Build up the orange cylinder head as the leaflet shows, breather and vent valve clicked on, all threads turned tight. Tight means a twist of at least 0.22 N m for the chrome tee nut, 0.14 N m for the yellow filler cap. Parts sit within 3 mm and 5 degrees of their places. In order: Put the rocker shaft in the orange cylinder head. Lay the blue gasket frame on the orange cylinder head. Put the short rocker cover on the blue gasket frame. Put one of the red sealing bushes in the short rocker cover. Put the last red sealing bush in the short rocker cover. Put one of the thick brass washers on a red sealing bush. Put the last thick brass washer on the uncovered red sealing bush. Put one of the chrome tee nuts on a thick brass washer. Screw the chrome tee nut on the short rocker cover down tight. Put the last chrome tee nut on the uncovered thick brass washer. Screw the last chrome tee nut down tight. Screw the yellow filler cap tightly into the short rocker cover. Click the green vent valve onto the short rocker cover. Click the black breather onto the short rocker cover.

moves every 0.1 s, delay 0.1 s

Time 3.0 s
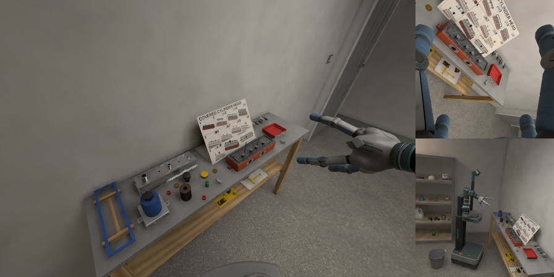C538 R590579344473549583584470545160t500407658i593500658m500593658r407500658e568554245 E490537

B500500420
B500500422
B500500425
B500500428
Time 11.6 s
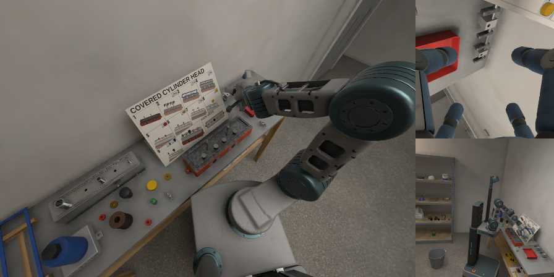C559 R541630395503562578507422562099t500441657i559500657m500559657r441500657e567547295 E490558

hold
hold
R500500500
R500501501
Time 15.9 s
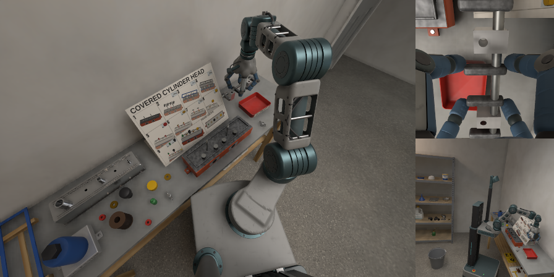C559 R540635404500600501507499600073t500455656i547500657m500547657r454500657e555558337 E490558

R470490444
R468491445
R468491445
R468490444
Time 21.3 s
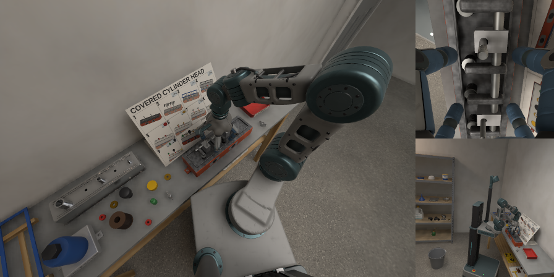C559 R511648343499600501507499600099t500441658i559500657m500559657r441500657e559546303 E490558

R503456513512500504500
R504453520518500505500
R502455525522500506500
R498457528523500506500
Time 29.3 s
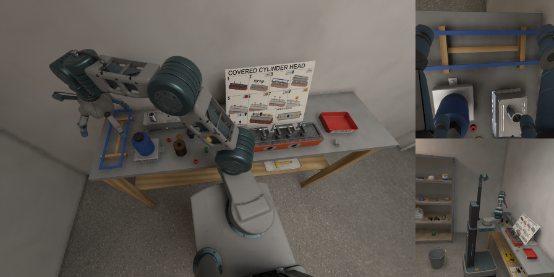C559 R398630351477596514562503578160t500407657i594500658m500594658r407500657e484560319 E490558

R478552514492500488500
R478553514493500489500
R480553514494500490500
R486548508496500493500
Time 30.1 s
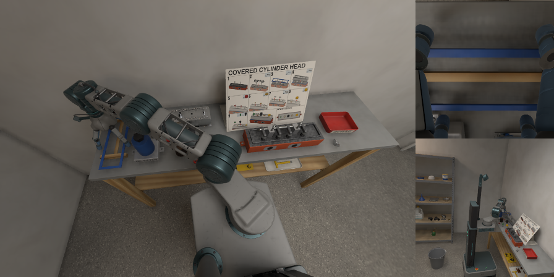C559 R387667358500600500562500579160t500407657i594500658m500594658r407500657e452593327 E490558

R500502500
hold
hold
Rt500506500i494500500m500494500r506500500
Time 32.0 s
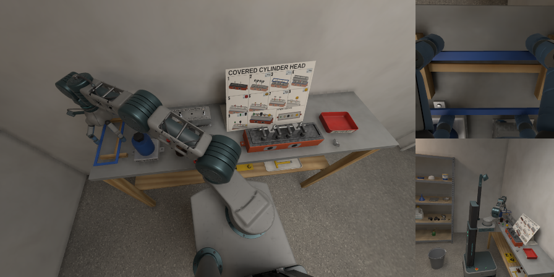C559 R388656358499600500560500580140t500421658i580500658m500580658r420500657e454588327 E490558

R515467498500491499500
R522470499500488499500
R527473498500486500500
R532476499500484500500e534476504
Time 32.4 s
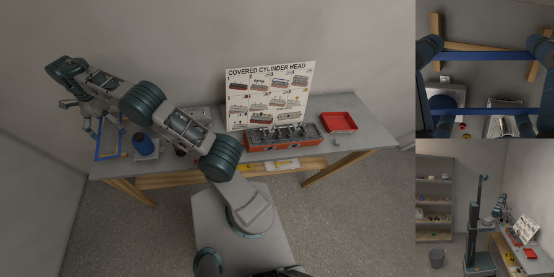C559 R394642357499600501549500587140t500421658i580500658m500580658r420500657e459579326 E490558

R537479499499482499500e537477504
R542483500499480499500e541475503
R547485499499479500500e546474502
R551488499500478500500e548477500
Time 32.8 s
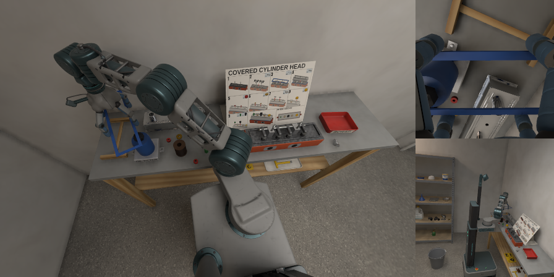C559 R409633357499600500524500597140t500421658i580500658m500580658r420500657e476568327 E490558

R553490500500478499500
R554493500499478499500
R555495500499479499500
R556497500499480499500
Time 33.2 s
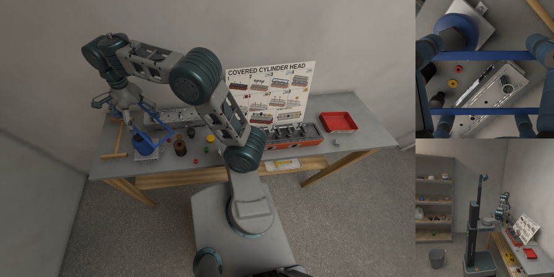C559 R431628357499600500491499600140t500421658i580500658m500580658r420500657e497558326 E490558

R556498499499481499500
R556499500500482500500
R557499500500483500500
R558500499499485499500m499493501
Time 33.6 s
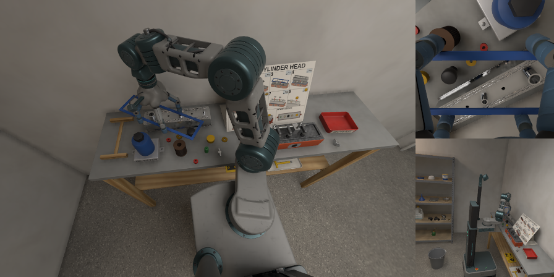C559 R455628356499600500463499593140t500421658i580500658m500580658r420500657e519552322 E490558

R558501499499487499500m499493501r509499502
R559502499499489499500m499493501
R560503499500491499500m499493502
R560503499500493499500i495499501m499493502
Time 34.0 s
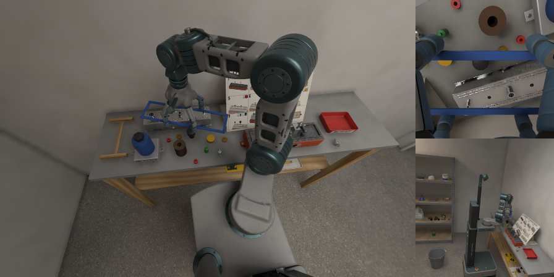C559 R480628356499600500445500583140t500421658i580500658m500580658r420500658e539548316 E490558

R560503500500494499500i495499501m499493502r509499502
R560504500499496499500i495499501m499493501r509499502
R560504499499497499500i495499501m499493501r509499502
R560504499i495499501m499493501
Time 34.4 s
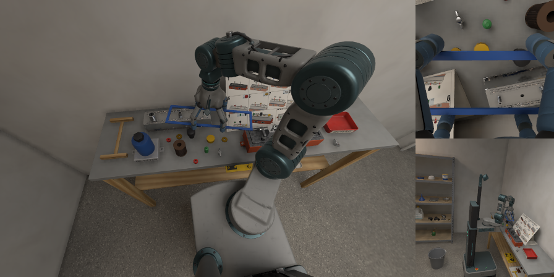C559 R506630356499600500437500578140t500421658i580500658m500580658r420500658e555546306 E490558

R560503499500499500500i495499501m498493501r509499501
R561503499500499499500i495499501m498493501r509499501
R561504499500499499500i495499501m498493501r509499501
R560505500500499499500i495499501m498493501r509499502
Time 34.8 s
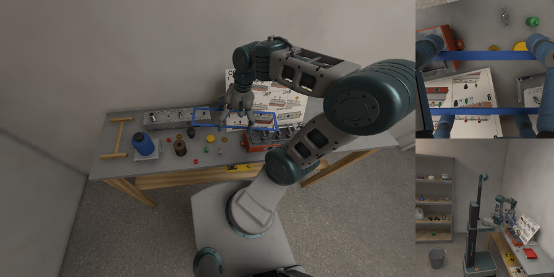C559 R532631355499600499435500576140t500421658i580500658m500580658r420500658e566547295 E490558

R560507500500498499500i495499501m498493501r509499502
R559509499500497499500i495499501m498493502r509499502e511499490
R559512499500497499500i495499501m498493502r509499502
R558515499500496499500i495499501m498493502r509499502
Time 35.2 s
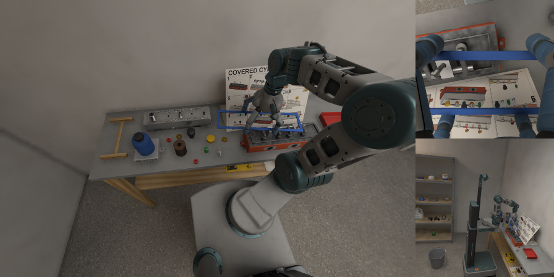C559 R558634355499600499432500573140t500421658i580500658m500580658r420500658e572546288 E490558

R555519500500494499500i495499501m498493501r509499501
R549520500500493499500i495499501m498493501r509499501
R542520500501493499500i495499501m498493501r509499501
R532518500501494499500i495499501m498493501r509499502
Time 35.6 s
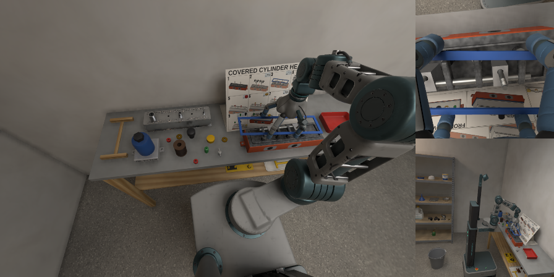C559 R581642355499600499426500567140t500421658i580500658m500580658r420500658e575547290 E490558

R523514500500495499500i495499501m498493501r509499502
R513508501i495499501m498494501r509499502
Ri495499501m498494501r509499501
Ri495499501m498494501r509499501
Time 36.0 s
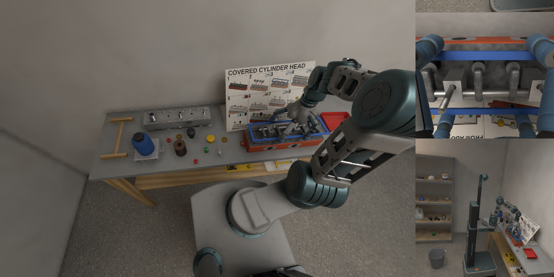C559 R592648354499600499421500562140t500421658i580500658m500580658r420500658e578548294 E490558

Ri495499501m498493501r509499501
Ri495499501m498493501r509499502
Ri495499501m498493501r509499502
R499503500i495499501m498494501r509499502
R498509500i495499501m498494502r509499502
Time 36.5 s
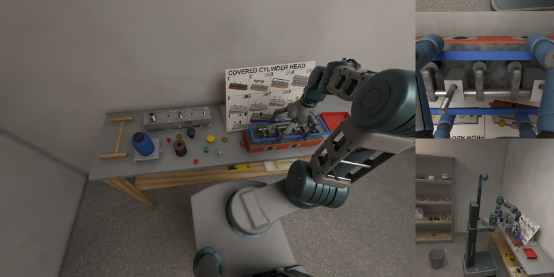C559 R592648355500600499422501562140t500421658i580500658m500580658r420500658e578548294 E490558

R498514501i495499501m498494502r509499502
R499518501i495499501m498493502r509499502
R500517500i495499501m498493501r509499501
R500513500i495499501m498493501r509499501
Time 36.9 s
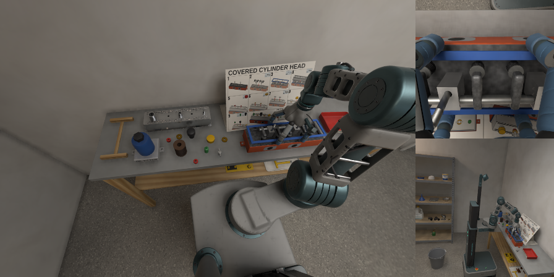C559 R592654355500600499422501562140t500421658i580500658m500580659r420500658e578548297 E490558

R500508499i495499501m498494501r509499501
Ri495499501m498494501r509499502
Ri495499501m498494501r509499502
Ri495499501m498494501r509499502
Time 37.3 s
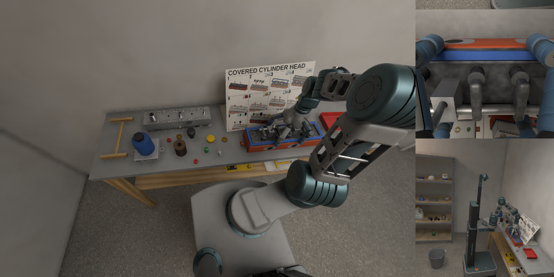C559 R592657355500600499422501562140t500421658i581500658m500580658r420500658e579549299 E490558

Ri495499501m498494501r509499502
R500500500i495499501m498494501r509499502
Ri495499501m498494501r509499501
Ri495499501m498494501r509499501
Ri495499501m498494501r509499501
R500500500i495499501m498494501r509499502
Ri495499501m498494501r509499502
Ri495499501m498494501r509499502
Ri495499501m498494501r509499502
Rt500504501i497499501m499496501r506499501
R500501500t500501500i499500500m500499500r502500500
R500502500t500499500i501500500m500501500r499500500
Rt500497500i503500500m500503500r497500500
Rt500494500i506500500m500505500r495500500
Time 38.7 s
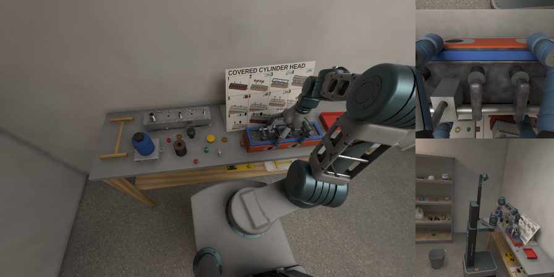C559 R592657355500600499422501562142t500420657i581500658m500581658r419500658e579549299 E490558

Rt500488500i512500500m500512500r489500500
Rm500509500r490500500
Rt500495500i504500500m500505500r495500500
hold
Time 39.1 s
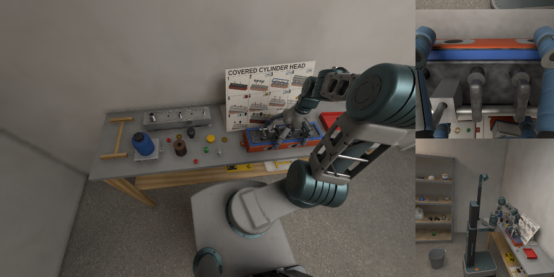C559 R592658355500600499422501562160t500408657i593500658m500592658r409500658e579549299 E490558

Rt500501500i498500500m500499500
R500498500
R500491500
R497483500501500501500
R489473501505500501500
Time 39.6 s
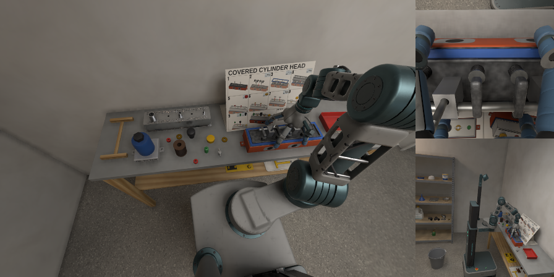C559 R591655355500600499422500562160t500408658i592500658m500591658r408500658e579548298 E490558

R478466501508500500500
R466463502511499500500
R458465503514499501500
R453469503515500503500
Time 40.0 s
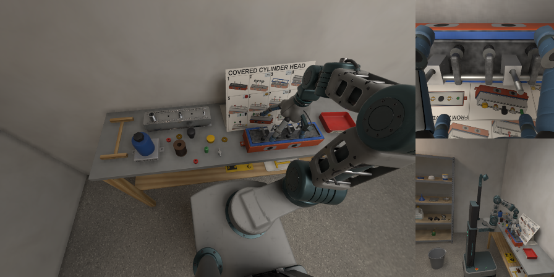C559 R581641356500599513421492561160t500408657i592500658m500591658r408500658e575546285 E490558

R450472502515500503500
R448477502514499504500
R446482502513499505500e521508485
R444489501511499506500e526502500
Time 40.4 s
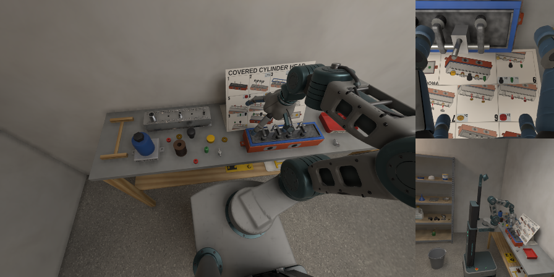C559 R559629358495594534422475557160t500408657i592500658m500591658r408500658e577549268 E490558

R443494501510499506500e520496513
R441500502509498507500e508493520
R441504502508498508500e498494525
R441507504507498508500
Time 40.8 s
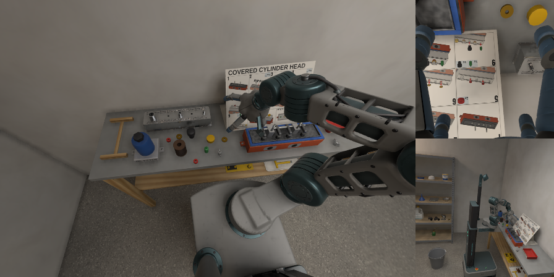C559 R534627359487587548424460552160t500408657i592500658m500591658r408500658e584549273 E490558

R442510508505498508500
R443511512505497508500
R444511514505497508500
R443510514504498508500
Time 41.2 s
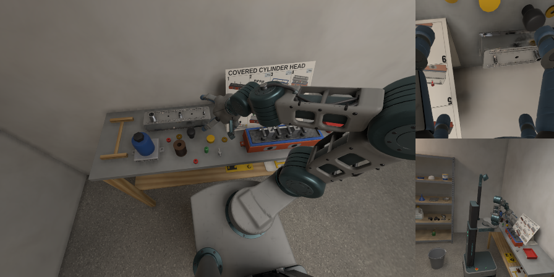C559 R509631363476581554428448546160t500408657i592500658m500591658r408500658e577547287 E490558

R443509513503498507500
R445508507501498505500
R450506501500498504500
R463503496
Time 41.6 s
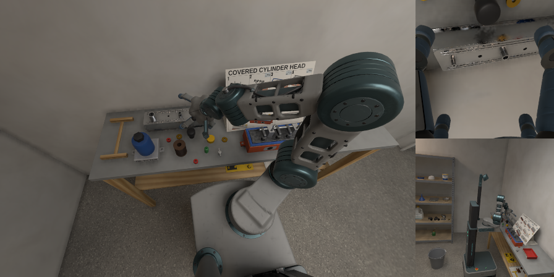C559 R485635366468577555432441543160t500408657i592500658m500591658r408500658e560547299 E490558

R478501494
R490500496499500500500
R498501499499500500500
hold
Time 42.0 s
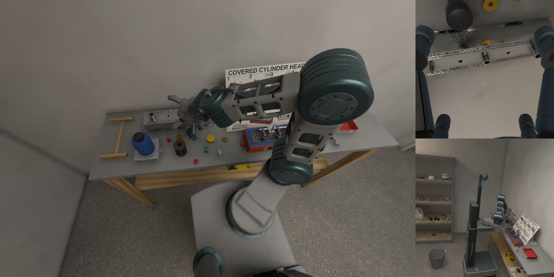C559 R477635365467577555433440543160t500408657i592500658m500591658r408500658e552547303 E490558

hold
R496503504497500498500t500505500i494500500m500494500r506500500
R492507509492500495500i491500500m500491500r509500500
R487512519485500491500t500505500i496500499m500497499r504500499
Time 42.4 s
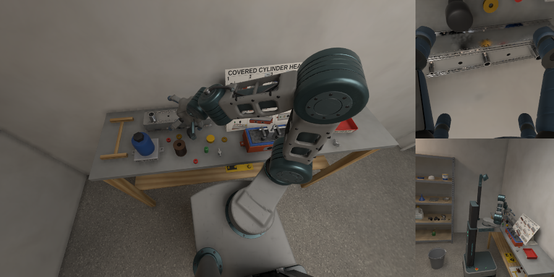C559 R476636366468579552431443545158t500411658i588500658m500588658r411500658e551548304 E490558

R485515528479500487500t500505500i497500499m500497499r503500499
R482520534474500485500t500501500i501500500m500501500r499500500
R481525534473500484500t500511502i482500503m500482503r518500503
R484529530477500486500t500501500i498500500m500498500r502500500
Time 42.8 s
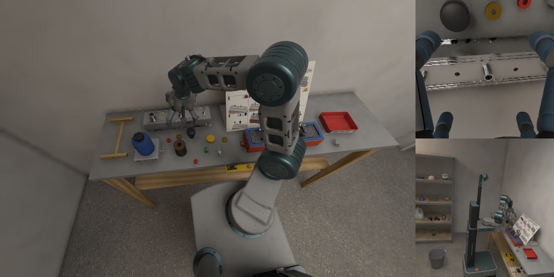C559 R469644377486596523423475559150t500416658i584500658m500584658r415500658e535552318 E490558

R487530525482500489500t500514502i478500502m500479502r522500502
R493531515489500494500t500497499i506500498m500506498r494500498
R498530506496500498500
R500523501
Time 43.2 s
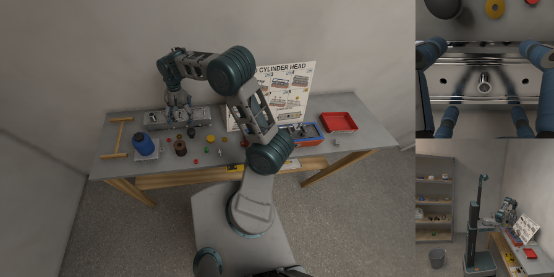C559 R465658384500600499421500561132t500422659i574500659m500574659r426500659e516565338 E490558

R501514500t500497499i506500499
R500507500
hold
R500500500500500500500
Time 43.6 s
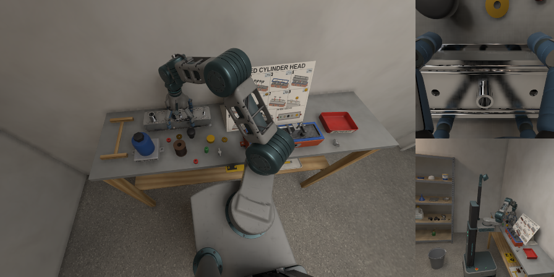C559 R465663385500600500421500561145t500418658i582500658m500582658r418500657e514567340 E490558

hold
Rt500506500i495500500m500494500r506500500
Rt500512500i489500500m500488500r512500500
Rt500512500i489500500m500488500r512500500
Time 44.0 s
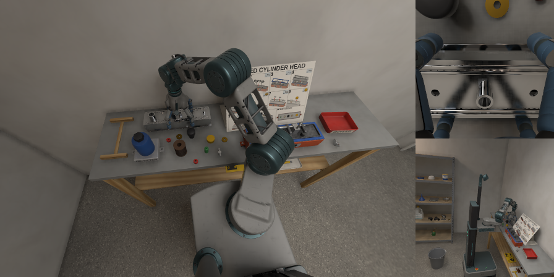C559 R465663385500600500421500561139t500421658i580500658m500579658r421500658e513567341 E490558

Rt500512500i489500500m500489500r512500500
Rt500499500i491500500m500501500r505500500
Rt500504501i494500501m500493501r507500501
R500499500t500516500i479500500m500476500r523500500
Rt500527498i463500497m500460496r539500496
R500499500t500530497i457500494m500456493r544500493
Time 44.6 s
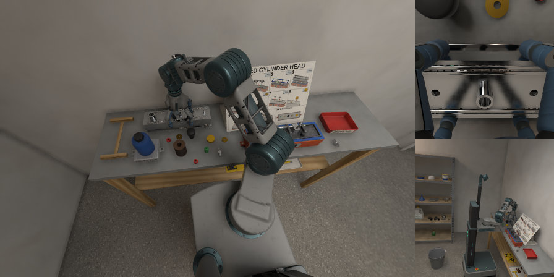C559 R465663385500600500421500561120t500430658i570500658m500570658r431500658e514567340 E490558

R500493500
R500486500500501500500
R500474497500506500500
R502462492500512500500
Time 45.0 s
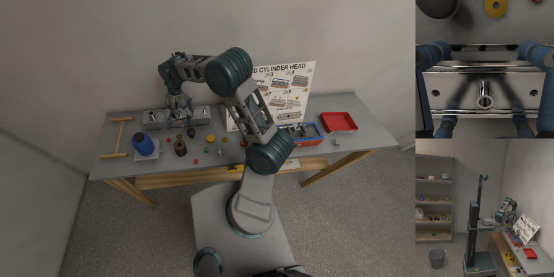C559 R465660384500600500422500563119t500431657i569500658m500569658r432500658e514566340 E490558

R511454486500515500500e520483483
R521453479500515500500
R534457474500510501500
R542462472500505501500
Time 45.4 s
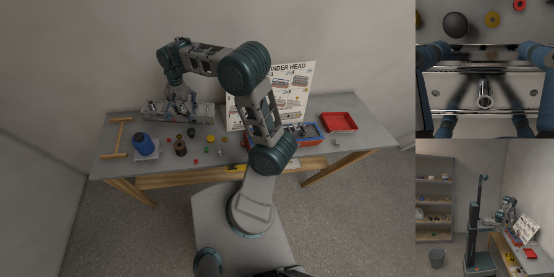C559 R471642377500600500437500578119t500431657i569500658m500569658r432500658e522559333 E490558

R549468472499501500500
R553472473499499500500
R554475475
R556476477
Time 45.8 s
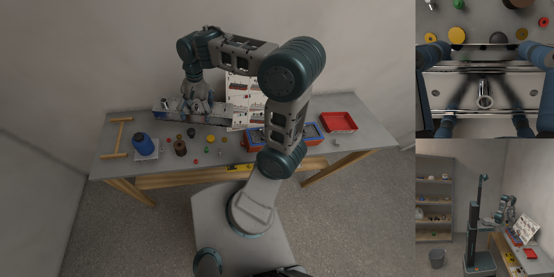C559 R492629366499600500438499579119t500431657i569500658m500569658r432500658e541550319 E490558

R556475480499502499500
R556474482499506499500
R555473485499511500500
R555473489500515500500
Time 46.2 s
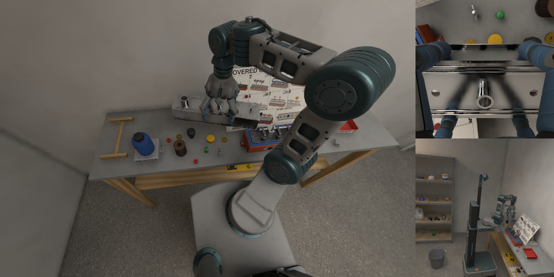C559 R516619358500600500443500582119t500431657i569500658m500569658r432500658e559547304 E490558

R553473492500519500500
R551475494499523500500
R551477497499526499500
R551479499500528499500
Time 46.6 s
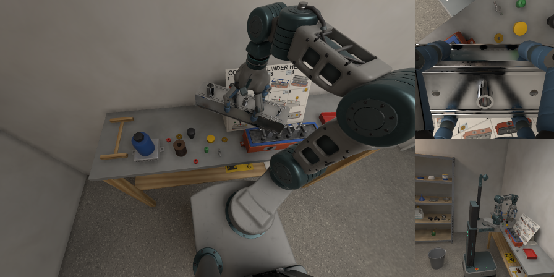C559 R538609355500600500470500596119t500431657i569500658m500569658r432500658e569547291 E490558

R549482499500530500500
R549486499500531500500
R547490500500532500500
R545494500501532500500
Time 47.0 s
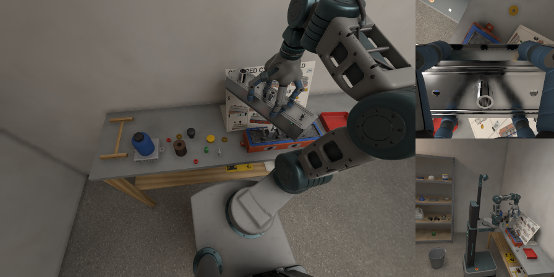C559 R559602354500600499515501599118t500431657i569500658m500569658r432500658e572547285 E490558

R541498500501532499500
R537501499500532499500
R532504500500532500500
R527506500501532500500
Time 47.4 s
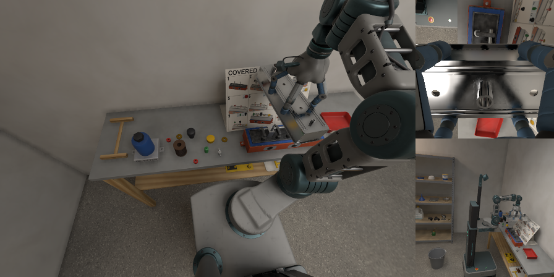C559 R576602354500600499559501581119t500431657i569500658m500569658r432500658e572547283 E490558

R522508500501532499500
R519511500501532499500
R515513500500532500500m499457494
R512513500501532500500m499457494
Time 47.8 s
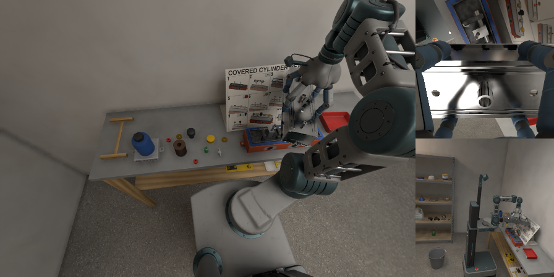C559 R585606354501600500590499544119t500431657i569500658m500569658r432500658e571547284 E490558

R509513500501533500500m499457494
R507514499501533500500m499457494e501500500
R504515500500532500500m499457494
R502515500501532500500m499457494
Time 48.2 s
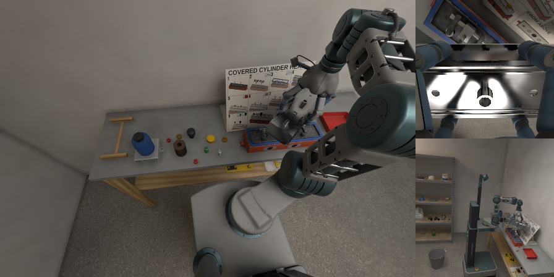C559 R589613354500600500600500496118t500431657i569500658m500569658r432500658e570547284 E490558

R499515500501531500500m499457494
R498516500500529499500m498457494
R498517500500527499500m498457494
R498521500501523500500m498457494
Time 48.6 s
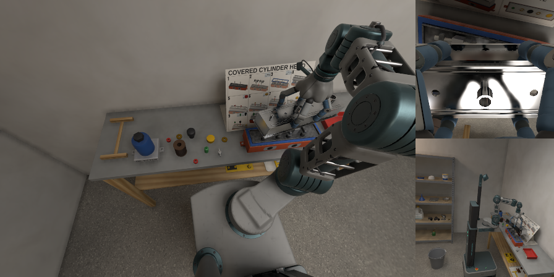C559 R589621354500600499588499452118t500431657i569500658m500569658r432500658e569547285 E490558

R499529499501513500500m498457494
R499535499m498457494
R500528500m498457494
R500516500m498457494
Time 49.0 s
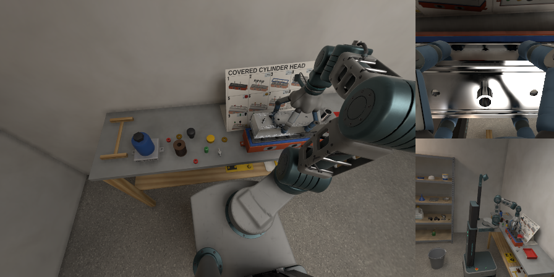C559 R588634354500600500578500438118t500431657i569500658m500569658r432500658e568547288 E490558

R500507499m498457494
R499505499m498457494
Rm498457494
Rm498457494
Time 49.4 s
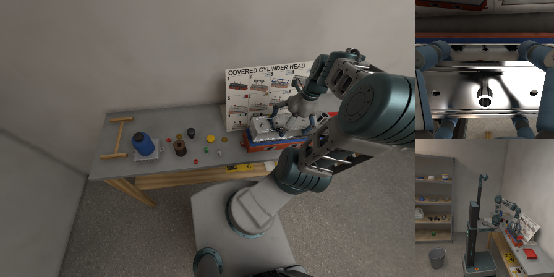C559 R588639354500600500579500438118t500431657i569500658m500569658r432500658e569546290 E490558

Rm498457494
Rm498457494
Rm498457494
R499500500m498457494
R499502500500500499500m498457494e503500500
R499503500m498457494
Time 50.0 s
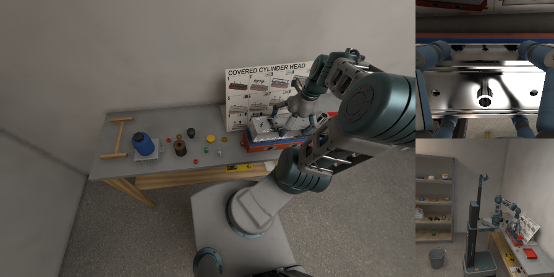C559 R588639354500600500579500438118t500431657i569500658m500569658r432500658e569546290 E490558

R500503499m498457494
R499503499m498457494
R499503500m498457494
R500503500m498457494
